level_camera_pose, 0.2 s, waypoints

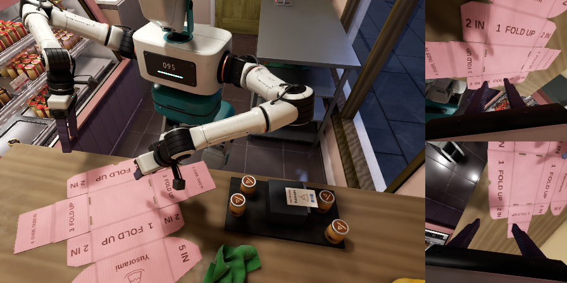R -455 603 568, -12 95 -28, 23 -25 -94, 90. L -201 638 468, -50 82 28, -74 -24 -62, 44. Base. Camera 767, 1 73 69, 100 -1 0
R386651392488595472523475406090 L450660367450582528426476438044 B500500500

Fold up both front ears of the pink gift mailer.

R384658387488598482488480403050 L455665365459588522420477444044
